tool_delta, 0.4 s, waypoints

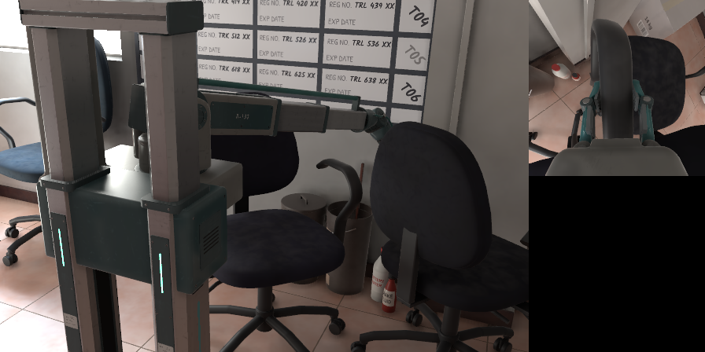R 517 616 1790, 62 78 2, 48 -35 -81, 43. Base. Camera 1282, 0 34 94, 100 -1 0

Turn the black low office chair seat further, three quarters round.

R422513456521513468490 B500500500
